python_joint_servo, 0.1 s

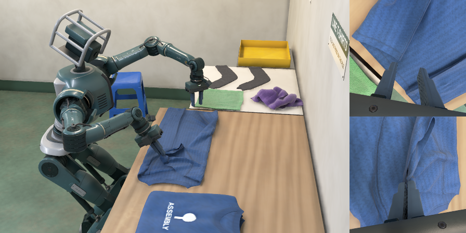R joints 111 74 -111 135 -117 72 -18, 430 -281 854, 54 -4 -84, 84 -9 54, 3. L joints 112 26 -116 73 -66 81 -16, 557 170 879, 0 -1 -100, -83 -56 1, 34. Torso joints 247. Base. Camera 662 -1841 1836, -10 88 -46, 100 10 -2
right.servo_j([1.937, 1.290, -1.943, 2.354, -2.050, 1.254, -0.320])
right.gripper.move(0.003)
left.servo_j([1.961, 0.459, -2.026, 1.273, -1.147, 1.420, -0.276])
left.gripper.move(0.034)
torso.move(0.247)
base.move(0.000, 0.000, 0.000)

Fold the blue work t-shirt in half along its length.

right.gripper.move(0.001)
left.servo_j([1.922, 0.433, -2.010, 1.221, -1.162, 1.418, -0.411])
left.gripper.move(0.031)
